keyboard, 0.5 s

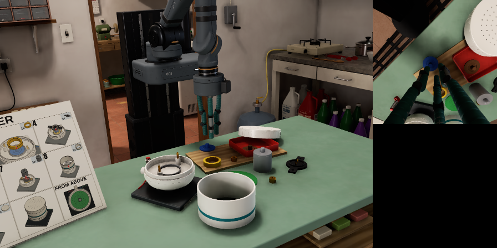R 59 427 1113, 1 100 -1, 87 0 49, 28. Camera 499, -2 33 94, 100 6 0

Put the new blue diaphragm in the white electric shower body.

> a10 f10 w4
